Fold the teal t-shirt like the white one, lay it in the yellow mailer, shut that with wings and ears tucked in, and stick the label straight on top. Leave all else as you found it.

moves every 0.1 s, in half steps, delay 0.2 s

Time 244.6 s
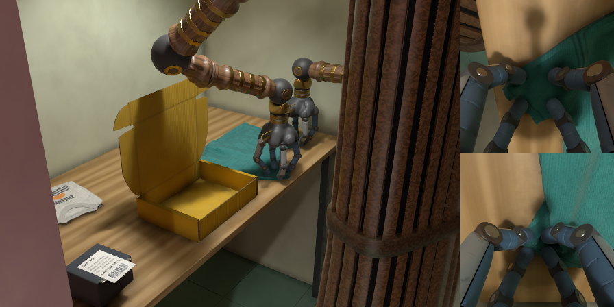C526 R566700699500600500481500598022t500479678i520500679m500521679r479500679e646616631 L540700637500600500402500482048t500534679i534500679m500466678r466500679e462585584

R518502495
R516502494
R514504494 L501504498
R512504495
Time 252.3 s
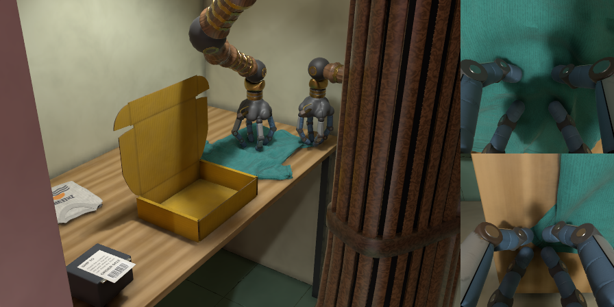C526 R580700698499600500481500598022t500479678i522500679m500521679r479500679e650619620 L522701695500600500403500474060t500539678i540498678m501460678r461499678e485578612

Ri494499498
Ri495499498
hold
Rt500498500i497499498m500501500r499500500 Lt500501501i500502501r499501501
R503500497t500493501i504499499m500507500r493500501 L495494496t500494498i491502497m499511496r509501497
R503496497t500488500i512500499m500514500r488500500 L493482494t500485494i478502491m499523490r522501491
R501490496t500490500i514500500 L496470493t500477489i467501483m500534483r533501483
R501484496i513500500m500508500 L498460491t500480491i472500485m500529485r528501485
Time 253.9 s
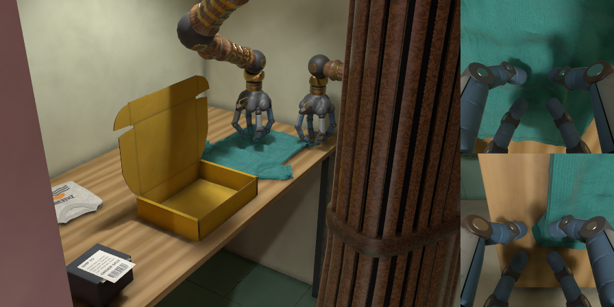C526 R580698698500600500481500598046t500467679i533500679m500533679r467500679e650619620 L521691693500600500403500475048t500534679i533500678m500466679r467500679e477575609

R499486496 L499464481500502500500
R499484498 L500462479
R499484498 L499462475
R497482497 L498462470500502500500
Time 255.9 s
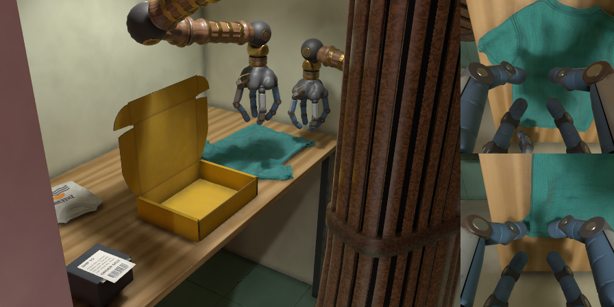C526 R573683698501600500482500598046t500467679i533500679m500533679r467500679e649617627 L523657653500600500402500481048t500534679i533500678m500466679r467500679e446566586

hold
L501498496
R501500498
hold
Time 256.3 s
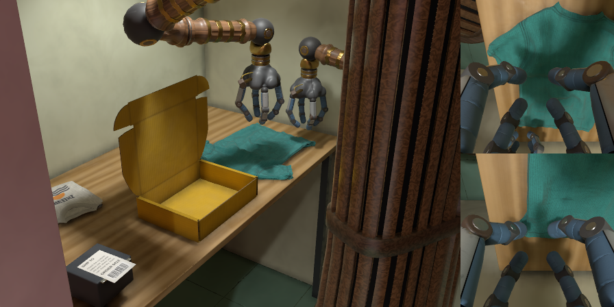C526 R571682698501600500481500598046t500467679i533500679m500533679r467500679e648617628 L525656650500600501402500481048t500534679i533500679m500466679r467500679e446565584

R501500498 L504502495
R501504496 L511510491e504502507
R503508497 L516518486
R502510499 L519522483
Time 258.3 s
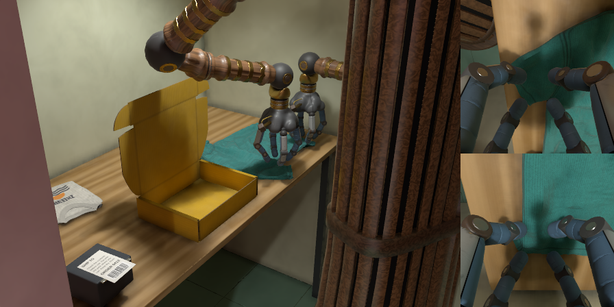C526 R571696699500600500481500598046t500467679i533500679m500533679r467500679e647617627 L540689637500600500402500481048t500534679i533500679m500466679r467500679e458583582

R501510498 L504532495
R501508498e504496509 L501528496
R501506498 L501520498
L501510498
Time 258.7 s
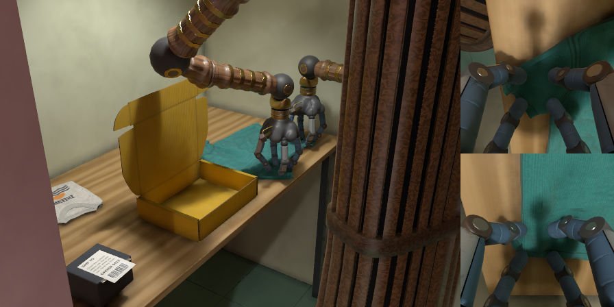C526 R571699699500600500481500598046t500467679i533500679m500533679r467500679e647618627 L541697637500600500402500481048t500534679i533500679m500466679r467500679e461587582

hold
hold
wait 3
R499498496
hold
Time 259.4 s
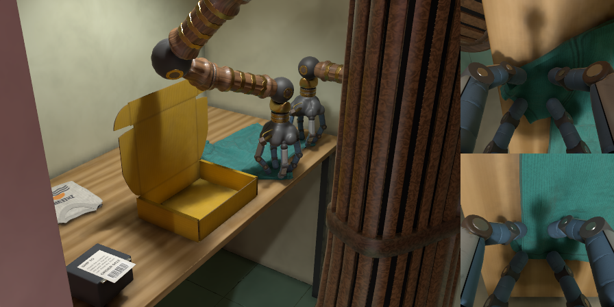C526 R571700699500600500481500598046t500467679i533500679m500533679r467500679e647617627 L540699637500600500402500481048t500534679i533500679m500466679r467500679e462588581

hold
hold
R502500499 L501500498
R502502499 L501502498
L502504499
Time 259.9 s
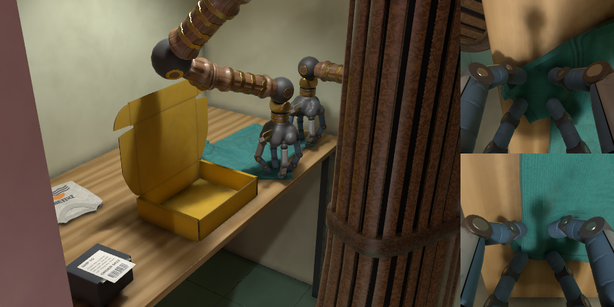C526 R571700698500600500481500598046t500467679i533500679m500533679r467500679e647617627 L540699637500600500402500481048t500534679i533500679m500466679r467500679e462588581

R501500498 L501504498
R501500498 L501506498
R501502498 L501506498
L501504498
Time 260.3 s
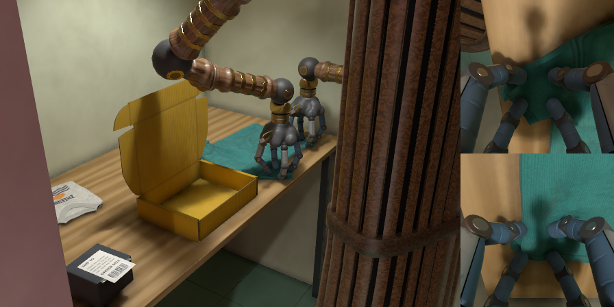C526 R571700699500600500481500598046t500467679i533500679m500533679r467500679e647617627 L541700637500600500402500481048t500534679i533500678m500466679r467500679e463588581

L501506498
R501502498 Lr499500500
Lm499500500
Li501500501
Ri501500500 Lm499500501r499500501
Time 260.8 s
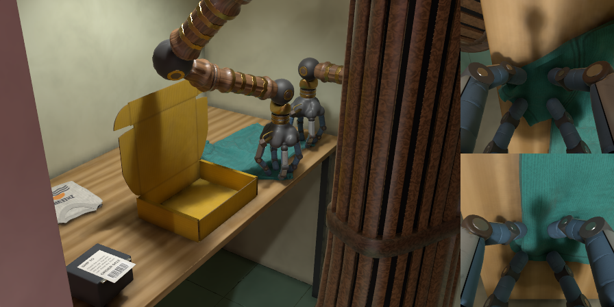C526 R571701699500600500481500598046t500467679i533500678m500533679r467500678e647617627 L541701637500600500402500482047t500533679i533500679m500467679r467500679e463588581

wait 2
Rt500502499i497500499m500497499r503500499 L499504498t500498499i497500499m500503499r503500499
R501502498t500511495i484500493m500484493r515500493 Lt500490496i486500494m500514494r514500494
Rt500518491i473500486m500473486r526500486 Lt500483492i476500488m500524488r524500488
R501502498t500520490i471500484m500472484r528500484 Lt500483492i476500487m500524487r524500487
Rt500511494i483500491m500484491r517500491 L501500498t500491496i487500493m500513493r513500493
Rt500503500i497500500m498496499r505501499 L501502498t500500501i499499501m500501501r501499501
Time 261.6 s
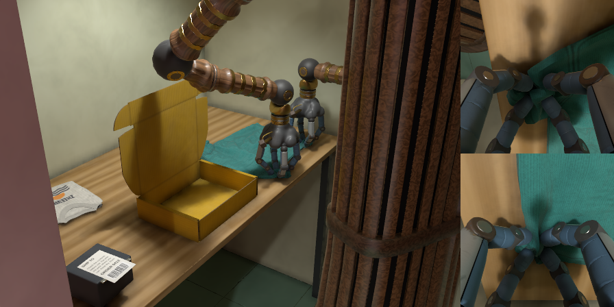C526 R571701699500600500481500598010t500483671i511500668m502512669r487499669e647617627 L540701637500600500402500481013t500518672i514501670m500486670r485501670e463589581

R501500496t500499502i503500503m498501502r499501502 L501504498t500505504i504499504m500496504r496499504
R501502496t500496503i507500505m498505504r495501504 L501504498t500506504i506499505m500493505r494499505
R501502498t500495504i508500506m498506505r494501505 L501504498t500506504i506499504m500493504r494500504
R501502498t500495503i508500505m499507505r493501505 L501506498t500506504i506499504m500494504r494500504
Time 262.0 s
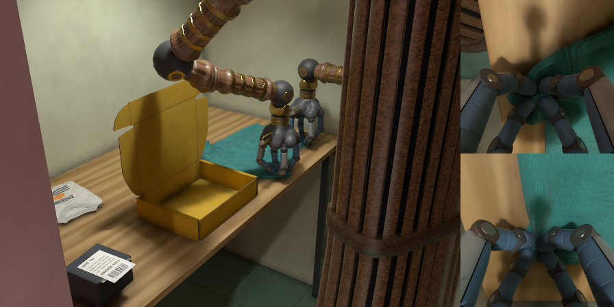C526 R571702698500600500481500598013t500481673i513500671m501514671r486499671e646617627 L541702637500600500402500481016t500519673i517501673m500483673r483500673e464589581

Rt500495503i507500504m500507504r494500504 Lt500507504i506499503m500494503r494500503
R501504498r495500503 Li506500503m500494503r494500503
Rt500496503i504500502 L499506498i506500503
Rt500495503i505500502m500506503r495500502 Lt500507504i507500503m500494503r494500503
Rr496500502 L499506498t500505503i505500502r496500502
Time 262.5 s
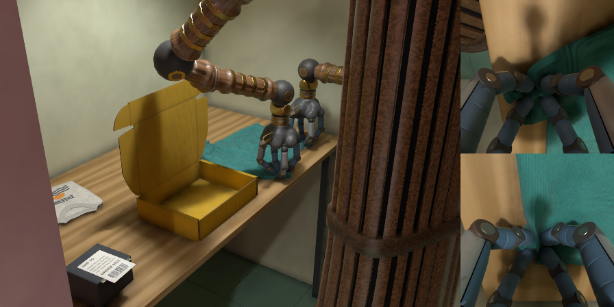C526 R571701699500600500481500598020t500479675i520500675m500519675r480500676e646617628 L541701637500600500402500481022t500521675i520500675m500479675r479500675e464589581

R501504496t500499501i497500499m500498500r504500499 Lt500500501i496500499m500504499r504500499
Rt500504499i491499496m499492497r510500496 L499506498t500494497i488500494m500512494r512500494
R501504496t500505498i489499495m499490495r512500494 L499504498t500492496i485500492m500515492r515500492
Rt500510495i483500491m499484491r517500490 Lt500487493i480500488m500520488r520500488
Rt500511494i483500490m500483490r517500490 Lt500487493i481499488m500519488r519499488
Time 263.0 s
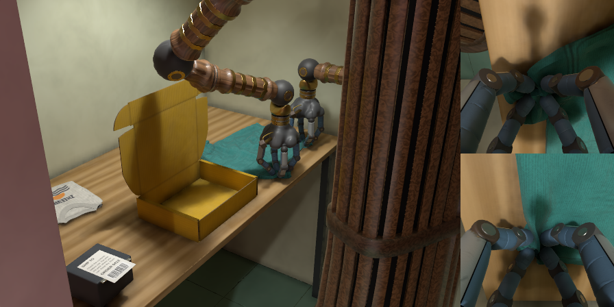C526 R571702699500600500481500598013t500482674i515500673m500514673r486500673e646617628 L541702637500600500402500481012t500517673i514501672m500486672r486501672e464589581

Rt500509495i487500492m499486492r514501492 L501502498t500489494
Rt500507497i490499495m499489494r512501494 Li483499490m500517490r517499490
R501502498t500506498i492499496m499491495r510501495 L501504498t500492495i485499491m500515491r515499491
Rt500504498i494499497m499493496r508501496 Lt500493496i487499492m500513492r513499492
Rt500503499i496499498m499495497r506501497 Lt500494498i488499494m500511494r512499494
R501504498t500501500i499499500m498498499r502501499 L501506498t500495498i490499495m500510495r510499495
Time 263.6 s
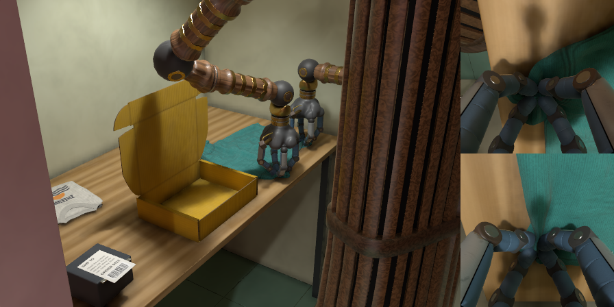C526 R571702699500600500481500598009t500484674i511501673m502513673r487499673e646617628 L541702637500600500402500481009t500515673i513501673m500487673r487501673e464589581

Rt500505498i493499497m498492496r508501496 Lt500489494i482499489m500518489r518499489
Rt500510494i486499491m499484490r516500490 L501506498t500487492i478499485m500522485r522499485
Rt500515491i479499485m499477485r523500484 Lt500486491i477499484m500523484r523499484
Rt500516490i478499484m499476483r524500483 L501504498
R502502499t500516490r525501483 Lt500486491
Ri477499484
Rt500516490
R501504498
Rm498476483
R501502498 L501506498
hold
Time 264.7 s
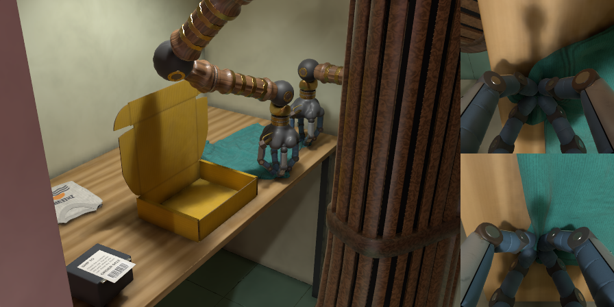C526 R571702698500600500481500598008t500485674i511501673m501512673r488500674e646617628 L540702637500600500402500481008t500515673i513501673m500487673r487501673e464589581

hold
R501504498 L502504499
hold
hold
L501504498
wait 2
R502500499 L503500497
R502496499 L503494497
R503490497 L503490497
R504486495 L504486495
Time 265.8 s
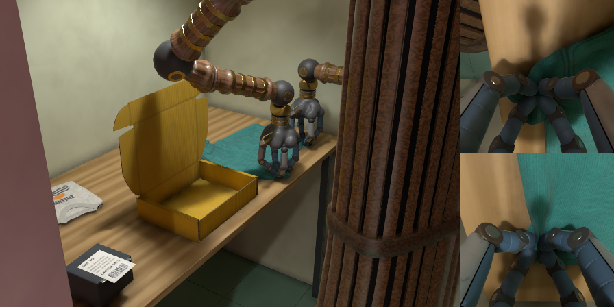C526 R571702699500600499481500598008t500485674i511501673m501512673r488500674e646617628 L541702637500600500402500481008t500515673i513501673m500487673r487501673e464589581

R505486495 L506484493
R505486495 L506484493
R505488495 L508486494
R507492496 L508490494
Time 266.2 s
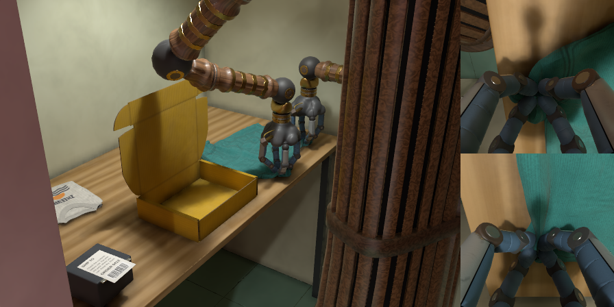C526 R572699698500600500481500598008t500485674i511501673m501512673r488500674e647618626 L542699636500600500402500481008t500515673i513501673m500487673r487501673e463588581

R507494496 L510494492
R508496494 L513496491
R510496492 L513496489
R512496493 L513496489
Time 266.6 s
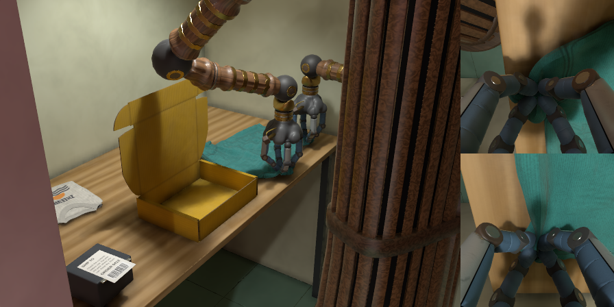C526 R573697698500600500482500598008t500485674i511501673m501512673r488500674e647619624 L544697635500600500402500481008t500515673i513501673m500487673r487501673e463588581

R512496495 L513496489
R512498493 L515498490
R515498492 L515498490
R515498492 L516498488
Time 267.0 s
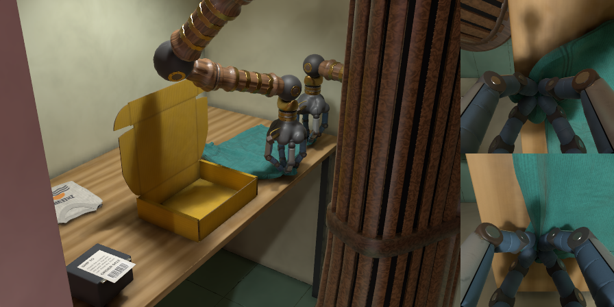C526 R575697697500600500481500598008t500485674i511501673m501512673r488500674e648619622 L546696633500600500402500481008t500515673i513501673m500487673r487501673e464589581

R515498492 L516498488
R515498492 L518498486
R515498492e505502489 L518498486
R517498492502500499500e505502489 L518498488
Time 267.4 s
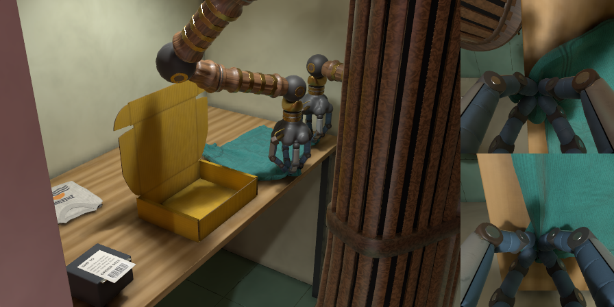C526 R578697695499600500481500598008t500485674i511501673m501512673r488500674e648620617 L550696631500600500402500481008t500515673i513501673m500487673r487501673e465590581

R516498494 L515498490
R512498493 L515498490
R510500492 L513500489
R510500492 L511500491
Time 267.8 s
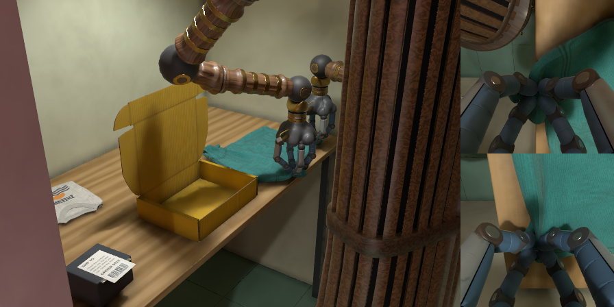C526 R581697694500600501481499598008t500485674i510501673m501512673r488500674e648621613 L554696629500600500402500481008t500515673i513501673m500487673r487501673e467592581

R508498494
L503498497
L501500498498500499500
L501500498
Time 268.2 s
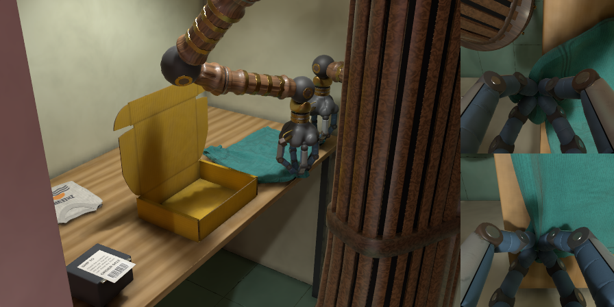C526 R583697693500600501481499598008t500485674i511501673m501512673r488500674e648622611 L556696627500600500402500481008t500515673i513501673m500487673r487501673e468593581

hold
hold
hold
R501498498499500498500 L496494499
R500496500497500497500 L494490500498500499500
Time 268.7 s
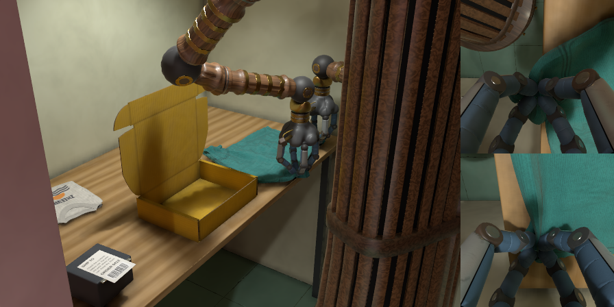C526 R583697694500600501481499598008t500485674i511501673m501512673r488500674e648622611 L556696627500600499402500481008t500515673i513501673m500487673r487501673e468593582

R498496499495500495500 L493488504496502499500
R496496501495502495500 L493486504496502499500
R496494501495500495500 L490484506497500497500
R498494501496500493500 L488484505497500497500
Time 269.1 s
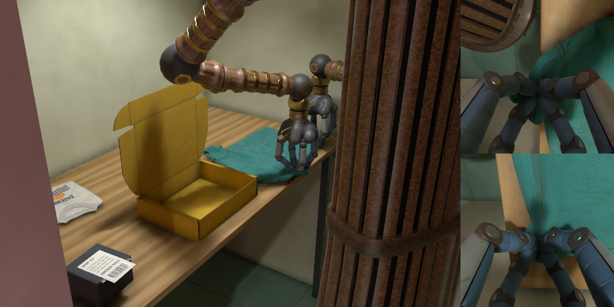C526 R582696694504600497482503598008t500485674i510501673m501512673r488500674e648620617 L554694628501600497402500482008t500515673i513501673m500487673r487501673e467591582

R496494501496500493500 L488486505496500499500
R496494501496500493500 L488486505494500498500
R496496501494500492500 L485486508495500496500
R493496502494500490500 L485488510495500496500
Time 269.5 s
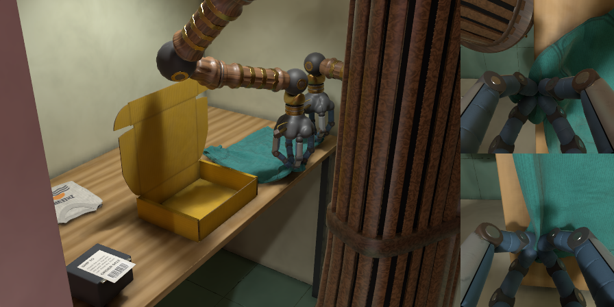C526 R582695694509599494482508598008t500485674i510501673m501512673r488500674e648618624 L552691630503600494402501482008t500515673i513501673m500487673r487501673e465589583

R493494502494500490500 L483490510494500498500
R493494502492500492500 L483490510494500498500
R495496503492500490500 L483490510495500496500
R493498502494500490500 L480490511495502496500
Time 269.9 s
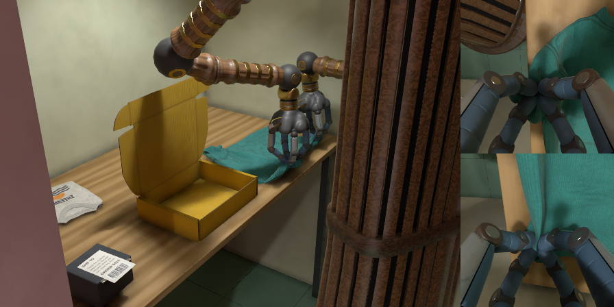C526 R580694695517598489483514598008t500485674i510501673m501512673r488500674e646615633 L548688632504599490402503482008t500515673i513501673m500487673r487501673e463587584

R493498504494500490500 L478492513494502498500
R493498502492500492500 L478494513494500498500
R495498503492500492500 L480494513495500496500
R495498505492500490500 L480494513495500496500
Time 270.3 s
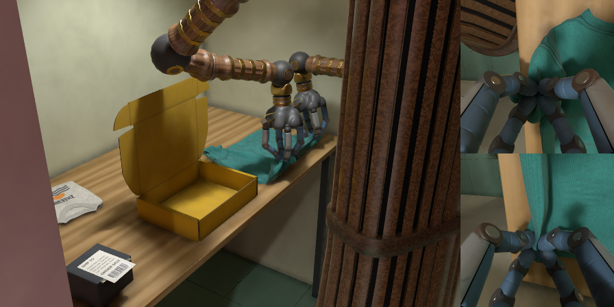C526 R579694696523596485484520597008t500485674i510501673m501512673r488500674e643612640 L544687635506599486402504483008t500515673i513501673m500487673r487501673e462585584

R493498502494500490500 L480496511494500498500
R493498504494500490500 L480498511494500498500e499488512
R493500502492500490500 L480502511494500498500
R495498505494500490500 L483504510495500496500
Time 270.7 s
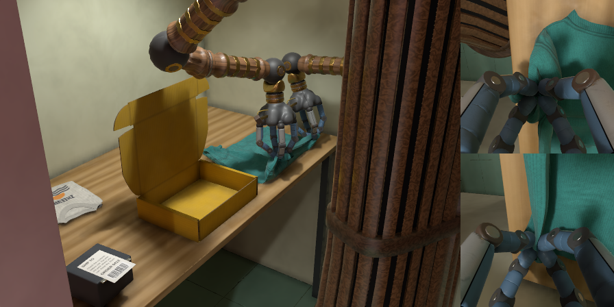C526 R578694697530593479486526596008t500485674i510501673m501512673r488500674e638608647 L540686638508598481402505483008t500515673i513501673m500487673r487501673e461584585

R493500502494500492500t500517489 L483506510495500496500
R493500502494500492500 L483506510496502499500
R495500503494500492500r525500482 L485508508496502499500
R495500503496500493500 L485512508496500499500
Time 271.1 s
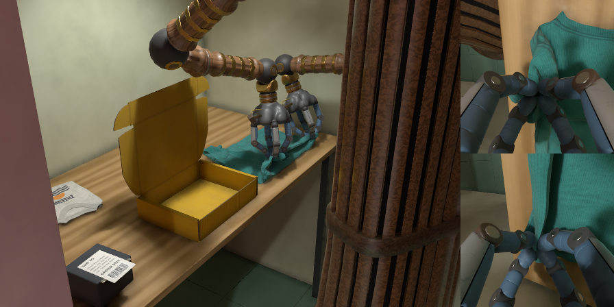C526 R576695698538589474488533594008t500485674i510501673m501512673r488500674e629603654 L536687641510597477402506483008t500515673i513501673m500487673r487501673e461582587

R496500501496500493500 L488512507496500499500
R495498503496500493500 L488512507496500499500
R495500503496500493500 L488512505496500499500
R496500501496500493500 L490512506497500497500
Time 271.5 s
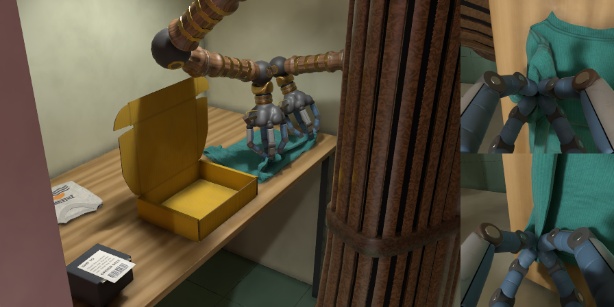C526 R575695699543585470490537592008t500485674i510501673m501512673r488500674e622599658 L533690643511596474402507483008t500515673i513501673m500487673r487501673e462583588

R496500499497500495500 L491510504497500497500
R498498499497500497500 L493508502
R500498500499500498500 L498504501
hold
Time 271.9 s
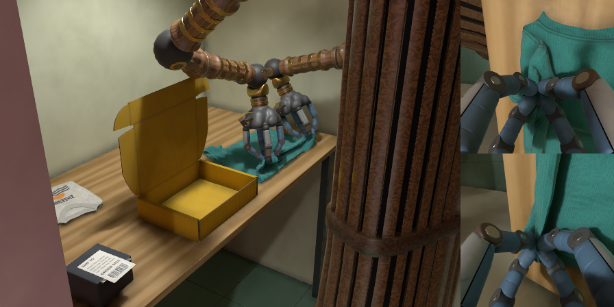C526 R574695699546583468492540591008t500485674i510501673m501512673r488500674e617597660 L530693644513595471402508483008t500515673i513501673m500487673r487501673e463583589

hold
hold
hold
R501498498 L499502498498500499500
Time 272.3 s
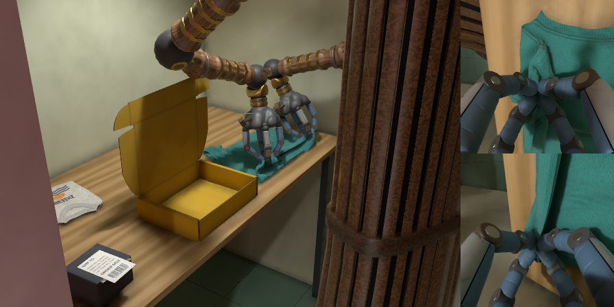C526 R574695699547582468492540591008t500485674i510501673m501512673r488500674e615596660 L530693645513595471402508483008t500515673i513501673m500487673r487501673e464583589

R498500501 L496504499
R495500503 L496504501496500499500
R496500501 L496504501
R496500501498500499500 L496504501496502499500
R495500503 L496504501496502499500
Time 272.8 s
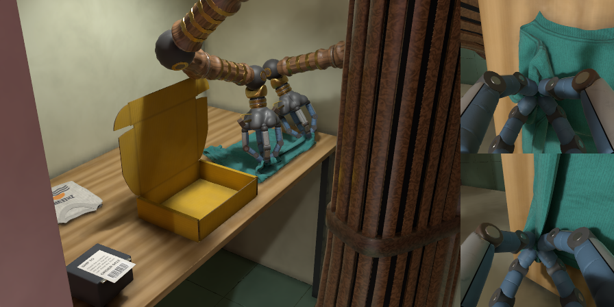C526 R573696700547582467492541591008t500485674i510501673m501512673r488500674e613595661 L530694645513594469402508483008t500515673i513501673m500487673r487501673e465584590

R495500505501500498500 L497504503497500497500
R493500502 L495506503497500497500
R493498502 L496506501496500499500
R495498503 L496504501496500499500
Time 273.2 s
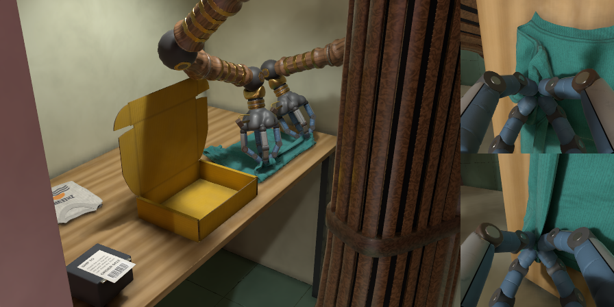C526 R572696701548581467493541591008t500485674i510501673m501512673r488500674e608592662 L529695646515593466402510483008t500515673i513501673m500487673r487501673e467584591

R498500501 L496502501
R498500499 L496502501498500499500
hold
hold
